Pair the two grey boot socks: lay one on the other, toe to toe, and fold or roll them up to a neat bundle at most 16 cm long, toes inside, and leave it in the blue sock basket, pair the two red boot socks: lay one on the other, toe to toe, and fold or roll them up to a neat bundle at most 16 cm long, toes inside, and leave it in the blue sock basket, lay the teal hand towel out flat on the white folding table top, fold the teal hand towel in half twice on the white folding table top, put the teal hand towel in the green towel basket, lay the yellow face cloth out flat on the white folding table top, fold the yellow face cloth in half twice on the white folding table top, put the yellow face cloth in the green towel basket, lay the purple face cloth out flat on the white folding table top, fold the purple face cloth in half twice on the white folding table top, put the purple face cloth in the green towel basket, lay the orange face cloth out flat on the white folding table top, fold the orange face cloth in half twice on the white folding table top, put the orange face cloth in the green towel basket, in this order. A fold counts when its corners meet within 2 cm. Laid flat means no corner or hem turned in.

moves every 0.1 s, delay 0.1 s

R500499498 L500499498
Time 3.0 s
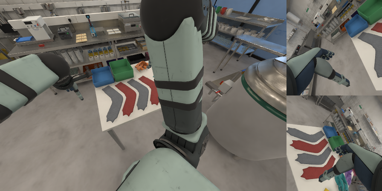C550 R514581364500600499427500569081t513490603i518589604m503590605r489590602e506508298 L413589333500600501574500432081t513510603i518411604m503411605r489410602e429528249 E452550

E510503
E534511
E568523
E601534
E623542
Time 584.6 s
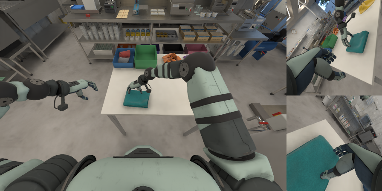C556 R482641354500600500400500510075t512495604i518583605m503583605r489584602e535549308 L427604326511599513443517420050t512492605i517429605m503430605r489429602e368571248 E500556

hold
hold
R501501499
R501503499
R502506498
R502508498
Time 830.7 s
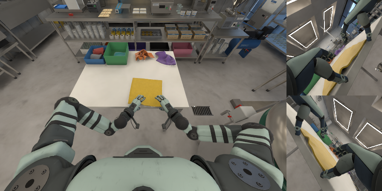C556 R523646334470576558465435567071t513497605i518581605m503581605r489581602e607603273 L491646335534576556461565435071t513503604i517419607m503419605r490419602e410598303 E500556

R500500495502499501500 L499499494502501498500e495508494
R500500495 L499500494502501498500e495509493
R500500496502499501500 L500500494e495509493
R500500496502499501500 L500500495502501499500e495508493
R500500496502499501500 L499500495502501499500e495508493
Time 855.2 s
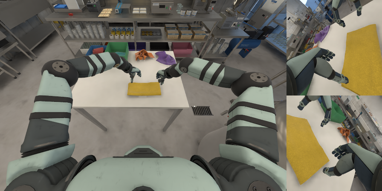C556 R527632372496600503467496594050t513508605i518571605m503571605r490571602e584563303 L482633381500600496432497427076t512505605i517417605m504417605r490416603e428557311 E500556

R506499482508497501500 L510500493504519499500
R506500482507497502500 L511502492502519499500
R506500482507497503500 L513503491501519499500
R505501481507497503500 L514505490500519500500
R505501480507497504500 L515507489500519500500
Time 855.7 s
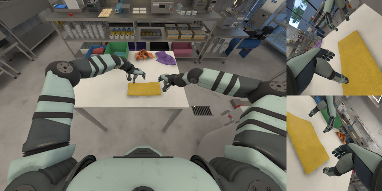C556 R530631364493598517462482591050t513508605i518571605m503571605r490571602e596565295 L488634377501600501411501455076t512505605i517417605m504417605r490416603e429558312 E500556

R505501479507497504500 L514508490500519500500
R505501479507497503500 L513509490500519500500
R504501478507497503500 L511510491500519500500
R504502477508497504500e519516477 L509510493500519499500
R503502476509497505500e519519474 L506512495500516499500
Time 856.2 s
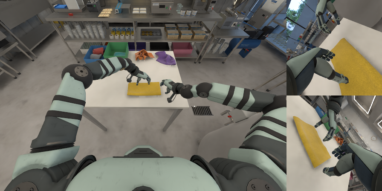C556 R532632353486595529459468585050t513508605i518571605m503571605r490571602e606570285 L495639373500600500401500488076t512505605i517417605m504417605r490416603e438563313 E500556

R502503475509497505500 L504512496500512500500
R499505473510498506500 L501513497500507500500
R497507471511498506500 L500514498
R495507472511498506500 L499514498
R495506476510499505500 L500512498500501500500
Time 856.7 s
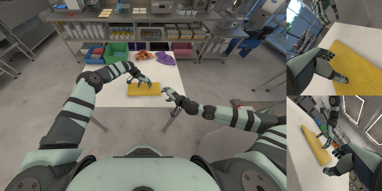C556 R532635340476587544459450576050t513508605i518571605m503571605r490571602e614580271 L496647372501600500400501504076t512505605i517417605m504417605r490416603e444571314 E500556

R496505481508499504500 L499510498
R497503488505500502500 L499506499
hold
hold
hold
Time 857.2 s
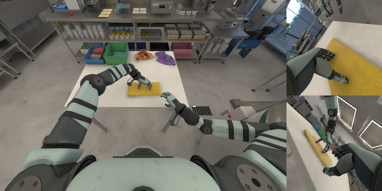C556 R531637334472581552461441571050t513508605i518571605m503571605r490571602e614587268 L497650372500600500400500505076t512505605i517417605m504417605r490416603e446575315 E500556

L499500499
hold
Lm499501500
hold
R498499500
Lt500499499
Li501501500
R499500499
hold
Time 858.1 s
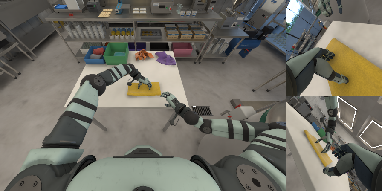C556 R530637334472581552461441571050t513508605i518571605m503571605r490571602e614587269 L497650372500600500400500505075t513504604i517417605m503417605r490416603e446575314 E500556

hold
L499501498
Lt500500501m500500501
L498501498
L498501498500496501500
L498502496500489501500
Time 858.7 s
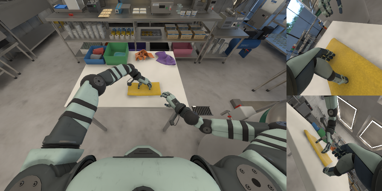C556 R530637334472581552461441571050t513508605i518571605m503571605r490571602e614587269 L497651372501600500400501505075t512504604i518417605m503417606r490416603e445575315 E500556

L498502494500484501500i499500500
L498501493500482500500e479491500
L498501493500481500500m500501500
L498501494500481501500t501500500
L498501494500482501500
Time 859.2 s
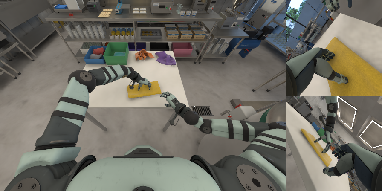C556 R530637334472581552461441571050t513508605i518571605m503571605r490571602e614587269 L497650370500600501402501478075t512504605i517417605m504416606r490416603e437569315 E500556

L498501493500482500500
L498501494500482500500t502500500
L498501494499482500500m499502499
L498502493499482501500
L499502493500481501500m499502500
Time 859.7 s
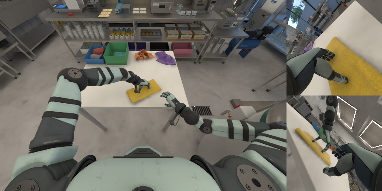C556 R530637334472581552461441571050t513508605i518571605m503571605r490571602e614587269 L496650368500600500414500449075t512504604i517417605m504416605r490416603e431566314 E500556

L499501493500481500500
L498501493500481500500e498503500
L497501494500482500500i501500501
L498501494500482500500
L498501494499482501500
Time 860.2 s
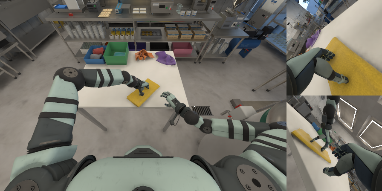C556 R530637334472581552461441571050t513508605i518571605m503571605r490571602e614587269 L496650365500600501436501424075t513504604i517417605m503417605r490416603e429565313 E500556

L499502493499484501500
L499502493500485500500m500502501
L498502493500486500500
L498502493499486501500i500500499
L498502494499486501500
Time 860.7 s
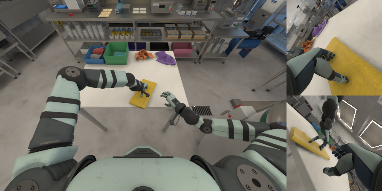C556 R530637334472581552461441571050t513508605i518571605m503571605r490571602e614587269 L496650363500600501460501408075t513504604i518417606m503417605r490416603e432565314 E500556

L499502494500486500500t501501500i500501499
L499502493500486500500m500501500
L498502493499486500500
L498501493499486501500
L498501494499488501500e511507501
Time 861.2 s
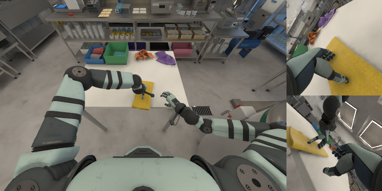C556 R530637334472581552461441571050t513508605i518571605m503571605r490571602e614587269 L496650360500600501483501401075t513505604i518417605m504417605r490416603e438565314 E500556

Le506506501
L499502498
hold
Li499500500
L499502498500499500500t500499500
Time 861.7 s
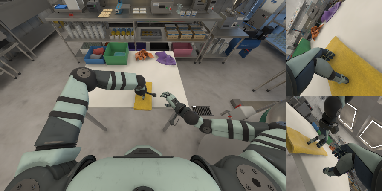C556 R530637334472581552461441571050t513508605i518571605m503571605r490571602e614587269 L495650359499600500494500400075t513505604i518417605m504417605r490416603e441567314 E500556

L499502497500498500500
L499502495499498500500i500500501m499500500
L499502495499497499500
L499503495
L499503495499497500500
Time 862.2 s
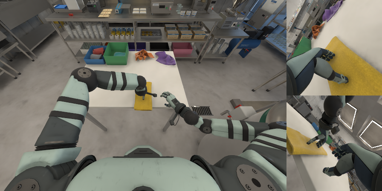C556 R530637334472581552461441571050t513508605i518571605m503571605r490571602e614587269 L495651358500600500497500400075t512504604i517416605m503416605r490416603e441567314 E500556

L499503495
hold
Lt501501500m500502500
Li500502500
hold
Rt500497500i500503500m500503500r500503500 L499501497500500500500t500497500i500503500m500504500r500502500
R498500498 L499497497500501500500t500495500i500505500m500506500r500506500
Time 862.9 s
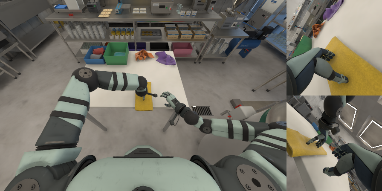C556 R530637334472581552461441571050t513508605i518571605m503571605r490571602e614587269 L495651358500600500499500400075t513504605i517417605m503416605r490416603e442567314 E500556

R496500497501499501500 L499490497501502500500i500505500r500509500
R494500496 L498481497503503500500t500495500i500505500m500506501r500504500
R493500495501500501500 L497479495505506499500t500495500i500505500m500505501r500504500
R491501494502500501500 L496485493508509498500t500497500i500502500m500501500r500504500
R489502494 L494491490510511497500t500490500i500506500m500503499r500506500
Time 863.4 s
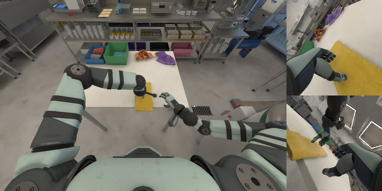C556 R528637333470580552461440570055t512506605i518573605m503573605r490574602e613589270 L495644356501600506492506400060t513497605i517424605m503425606r490424603e439562314 E500556

R488502495502500501500 L493494486511513497500t500499500i500502500m500502500r500501500
R488502495 L492496482512514497500t500494500i500504500m500503500
R488502495502500501500 L491497480512514496500t500503500i500499500m500500501e464504493
R487502494 L491498478512514496500e463504491
R487502494502500500500 L491499477511513496500m500499500e464506490
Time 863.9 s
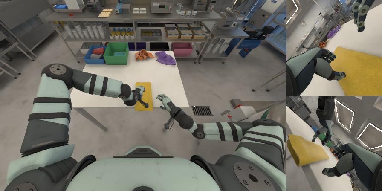C556 R522638331469578555462437568055t512506605i518573605m503574605r490574602e610594274 L492641349510596526470528409053t513492605i517428605m503427605r490426603e424560312 E500556

R487501494502500501500 L493499478510511496500e468508490
R489502495 L495500482509508496500e477511493
R491502495502500501500 L497500484508505496500e488513497
R492502495 L499500485507504496500e497515501
R491502494 L497499486506503496500e502518502
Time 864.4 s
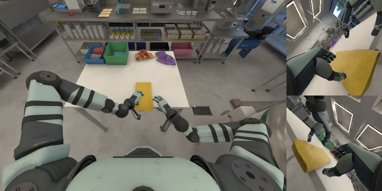C556 R517639329467575557463434566055t512506605i518573605m503574605r490574602e606601277 L489641339520590539459544420056t513495605i517427605m503426605r490426603e411565308 E500556

R490502494502500501500 L496500485507502496500e506530504
R489503493 L497502484507501496500e507542503
R490504493502501501500 L497504483507501496500e502551498
R490502493 L497502483507501496500e492554489
R489505492502500501500 L497504481509502494500e478564473
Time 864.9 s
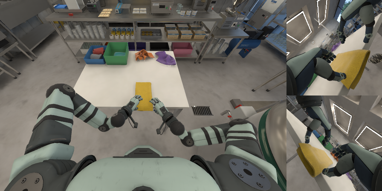C556 R512641326467574559464432564055t512506605i518573605m503574605r490574602e601608279 L487642331527584547460554426056t513495605i517427605m503426605r490426603e412582308 E500556

R486507490503500501500 L496507479512502493500e471569459
R487511491503500502500 L495511482513502493500e478557458
R491516494504500502500 L497515489512501494500e489538469
R496521498504500502500 L501520495509501495500e496526478
R498523500503500502500 L503523498506501497500e500522482
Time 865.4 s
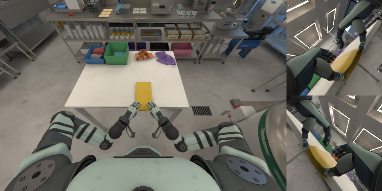C556 R506647323465569563466428560055t512506605i518573605m503574605r490574602e594617279 L485648324536571560464570439056t513495605i517427605m503426605r490426603e403611292 E500556

R499522501502500501500 L501522499503500498500e500518485
R499516500502500501500 L500516499502500498500e500513489
R500509499 L500509499e500507493
R500504499
hold
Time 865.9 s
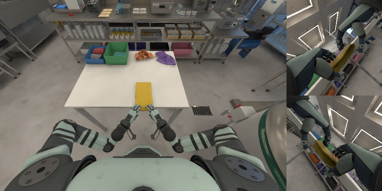C556 R506656323463566565468425558055t512506605i518573605m503574605r490574602e591621277 L486657324538567563466574442056t513495605i517427605m503426605r490426603e402619285 E500556

hold
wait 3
R501499500 L500499500
hold
L500500500
hold
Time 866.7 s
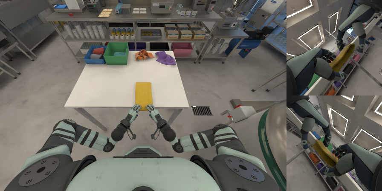C556 R506656324463567565467425558055t512506605i518573605m503574605r490574602e591621277 L486657324538567563466574442056t513495605i517427605m503426605r490426603e402619285 E500556

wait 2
R500500501 L501499501
R499500503 L502499503e500502498
R498500506 L504499507e500503497
R497500509 L505500509500499500500e502502499
R497500511500501500500 L505499510e505501502
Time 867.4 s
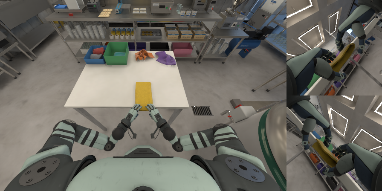C556 R505656325463567565467425558055t512506605i518573605m503574605r490574602e590621278 L487657326538567563466574442056t513495605i517427605m503426605r490426603e402619284 E500556

R497500511 L505499511501499500500
R497500511 L506499511
R497500511 L506499510
R498500508 L504499507
R499500504 L502499504
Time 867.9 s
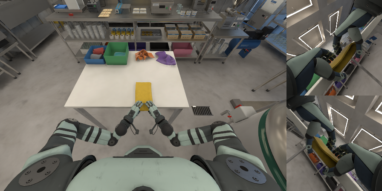C556 R504657332464567565468425558055t512506605i518573605m503574605r490574602e588620281 L490657332537567565467574442056t513495605i517427605m503426605r490426603e405619286 E500556

L501499501
hold
hold
R502497497500501499500 L497498497500499500500
R505495495 L493496495
R508495494 L491495493
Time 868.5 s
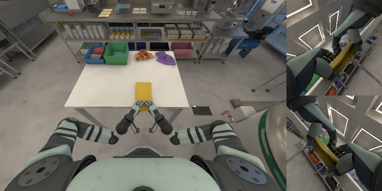C556 R504656333465567565468426559055t512506605i518573605m503574605r490574602e588620282 L490656333537567565467574442056t513495605i517427605m503426605r490426603e405619287 E500556

R507495493 L492495493
R505497493 L496497493
R501499493 L498499493e496504492
R500500493 L499500492e496506490
R500500492 L500500493e497506491
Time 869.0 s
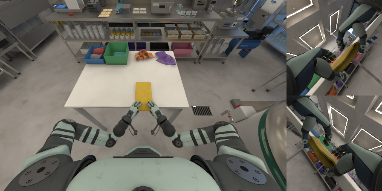C556 R507655329465567566468426559055t512506605i518573605m503574605r490574602e591619280 L487655330536567565467574442056t513495605i517427605m503426605r490426603e402619284 E500556

R500501494 L500501495
R500503497 L500503497
R500504499 L500503499
R500504499 L501504499
R500503499 L500504499
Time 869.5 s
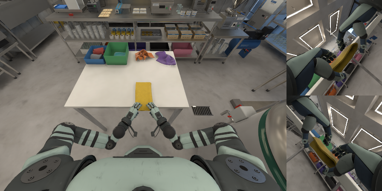C556 R507656328465567566468426559055t512506605i518573605m503574605r490574602e591620279 L486656328536567565467574442056t513495605i517427605m503426605r490426603e401621282 E500556

R500503499 L500503499
R500502500 L500502500
R499501502499500500500 L500501501
R499500503 L500500503
R500500503 L500500504
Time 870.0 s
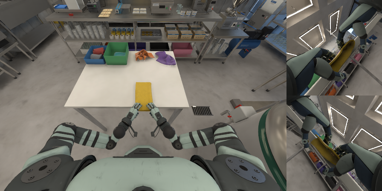C556 R507657328465567565468426559056t512506605i518574605m503574605r490574602e590620279 L487658328537567565467574442056t513495605i517426605m503426605r490426603e402621282 E500556

R500499503 L500500504m500501500
R500499503 L500499503
R500500502 Li501500500
hold
hold
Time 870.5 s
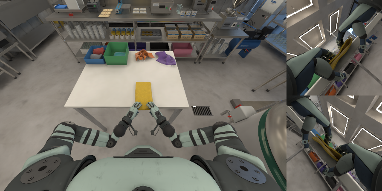C556 R507657330465567565468426559056t512506605i518574605m503574605r490574602e590620280 L487657330537567565467574442056t513495605i517426605m503426605r490426603e402621283 E500556

Li500501500
Rt500502500i500498500m500498500r500499500 Lt500499500i500502500m500502500r500501500
R499499500t500505500i500495500m500495500r500495500 L501499500t500496500i500505500m500505500r500504500
R498498501 L502498501i500505500
R498497502t500505500i500495500m500495500r500495500 L503497501t500496500i500505500m500505500r500505500
R498497501t500504500i500495500m500495500r500495500 L503497501t500496500i500505500m500505500r500505500
R497497501501500500500t500504500i500495500m500495500r500495500 L502497501t500496500i500505500m500505500r500505500
R497497502t500504500i500495500m500495500r500495500 L502497502t500496500i500505500m500505500r500505500
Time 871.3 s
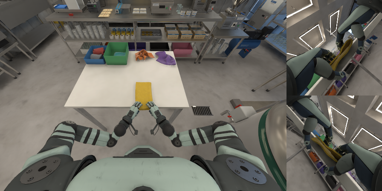C556 R506656331465567565468426559045t513511605i518569605m503569605r490568602e590619281 L488657331537567565467574442046t513490605i518432605m503432605r490432603e402621283 E500556

R498497502t500504500i500495500m500495500r500495500 L502497502t500496500i500505500m500505500r500505500
R498497501t500504500i500495500m500495500r500495500 L502497501t500496500i500505500m500505500r500506500
R499497500t500504500i500495500m500495500r500495500 L501497499t500496500i500505500m500505500r500506500
R500497498t500504500i500495500m500495500r500494500 L500497498t500496500i500505500m500505500r500506500
R501496497t500504500i500495500m500495500r500494500 L499497497t500495500i500505500m500505500r500506500
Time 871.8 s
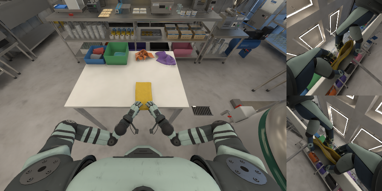C556 R505655332465567566468426559032t513517605i518562605m503562605r490561602e589619282 L488655332537567565467574442034t513485605i518439605m503439605r490440603e403620284 E500556

R501496497t500504500i500494500m500495500r500494500 L499496497t500495500i500505500m500505500r500506500
R501496497t500504500i500494500m500495500r500494500 L499496497t500495500i500505500m500505500r500506499
R501497497t500505500i500494500m500495500r500494500 L499496498t500495500i500505500m500505500r500506499
R501497498t500505500i500494500m500495500r500494500 L499497498t500495500i500505500m500506500r500506500
R501497498t500505500i500494500m500495500r500494499 L499497497t500495500i500506500m500506500r500505500
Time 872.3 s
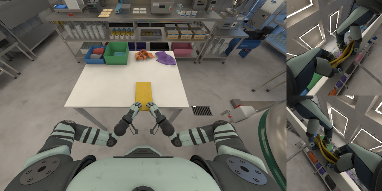C556 R505653330465567566468426559019t513522605i518554606m503555605r490552603e590619281 L488653331537567565467574442020t513478605i518446606m503446606r490448602e402619284 E500556

R501497497t500505500i500493500m500494500r500494499 L499497497t500494500i500506500m500506500r500505500
R501497497t500505500i500493500m500494500r500494500 L499497497t499494500i500506500m500506500r500506500
R501497498t500505500i500492499m500494500r500495500 L499497498t499494499i500507499m500506499r500506500
R501497498t499506499i500491498m500494499r500495500 L499498498t500493499i500507499m500507499r500506500
Rt499507499i500491497m500493499r500494500e502501496 Li500508499m500507499r500506499
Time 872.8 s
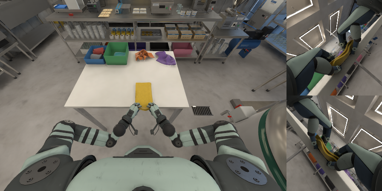C556 R506652330465567566468426559007t513528605i518547607m503548606r490544603e591618281 L488652330537567565467574442007t513472605i518452606m503453606r489456603e401619284 E500556

Rt499508499i499495498m500493499 L499499499t500498500m500507499
Rt499503499i499496499m500493499 L499499499t500498499i499508497m501503498
R501500499t500509498i499494498m501496498 Lt500487496i498508497m501506497
Rt501517494i499488496m501494496 Lt501478493i498511496m501508496
Rt502525491i498485494m501492495 Lt502473490i498513495m501509496
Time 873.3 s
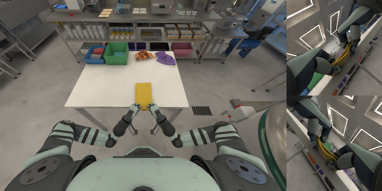C556 R506652329465567566468425558004t513527606i518545606m503544607r489539603e591619280 L488652330537567565467574442004t513473606i518457606m503456606r489460602e401619284 E500556

Rt502526489i498484493
Rt502525490
Li498514494
Rt503524490
R502500500 L498499500
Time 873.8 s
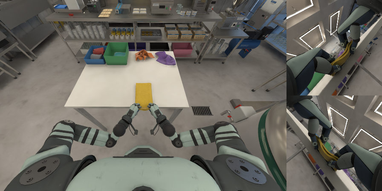C556 R505651329465567566468425558002t512530605i514545606m502544606r489539603e591619280 L488652330537567565467575442002t513471605i519456606m504456607r489460602e401619284 E500556

R501498500499500500500 L499497500499500500500t501475490m500510495
R500495500497500500500r500499499 L500494500498500500500
R500488501495500500500 L500488500496500501500
R500482503494500500500 L501482501494501501500
R500478505492500500500 L500477504492501500500
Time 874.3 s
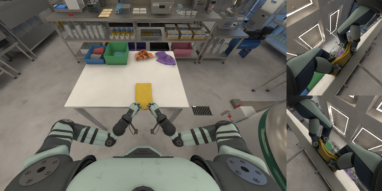C556 R505649330465569563468428561002t512530605i514545606m502544606r489538602e592617281 L488649330536569563467572440002t515470605i522457606m504456607r489461602e400617285 E500556

R500475507491500500500 L500475507491501500500e488476509
R499476509489500500500 L500476509489501500500
R498478511487499500500 L501478511487501500500
R498480514486499500500 L501480513486501500500
R499483515486499500500 L500483514486500501500
